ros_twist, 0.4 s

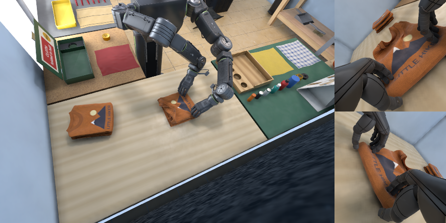R 460 27 25, 5 -6 -100, 57 -82 7, 36, tips 12 15 104, 17 63 105, 4 64 105, -11 64 102, -23 66 92. L 605 26 24, 0 -7 -100, 5 100 -7, 37, tips 13 -14 104, 18 -64 105, 4 -64 105, -11 -64 102, -23 -66 92. Base. Camera 908 -373 819, -40 26 -88, 41 91 8

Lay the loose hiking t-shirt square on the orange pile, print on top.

right_twist: {linear: {x: 0.000, y: 0.001, z: -0.005}, angular: {x: 0.00, y: 0.00, z: 0.00}}
right_gripper: {position: 0.036}
right_thumb: {thumb_x: 0.000, thumb_y: 0.000, thumb_z: 0.000}
right_index: {index_x: 0.000, index_y: 0.000, index_z: 0.000}
right_middle: {middle_x: 0.000, middle_y: 0.000, middle_z: 0.000}
right_ring: {ring_x: 0.000, ring_y: 0.000, ring_z: 0.000}
right_little: {little_x: 0.000, little_y: 0.000, little_z: 0.000}
left_twist: {linear: {x: 0.002, y: -0.002, z: -0.011}, angular: {x: 0.00, y: 0.00, z: 0.00}}
left_gripper: {position: 0.037}
left_thumb: {thumb_x: 0.000, thumb_y: 0.000, thumb_z: 0.000}
left_index: {index_x: 0.000, index_y: 0.000, index_z: 0.000}
left_middle: {middle_x: 0.000, middle_y: 0.000, middle_z: 0.000}
left_ring: {ring_x: 0.000, ring_y: 0.000, ring_z: 0.000}
left_little: {little_x: 0.000, little_y: 0.000, little_z: 0.000}
cmd_vel: {linear: {x: 0.000, y: 0.000}, angular: {z: 0.000}}
